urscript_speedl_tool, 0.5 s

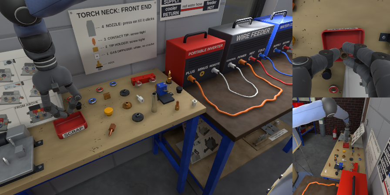R -309 407 476, 0 100 1, -89 1 -46, 4, tips 0 -13 176, 15 11 178, -15 15 178. Base. Camera 1320, -2 60 80, 100 3 0

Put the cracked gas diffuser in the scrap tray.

speedl(in_tool([0.001, 0.000, 0.106, 0.00, 0.00, 0.00]), a=5)
rq_move(255)
set_thumb([0.000, 0.000, 0.000])
set_index([0.000, 0.000, 0.000])
set_middle([0.000, 0.000, 0.000])
set_base([0.000, 0.000, 0.000])
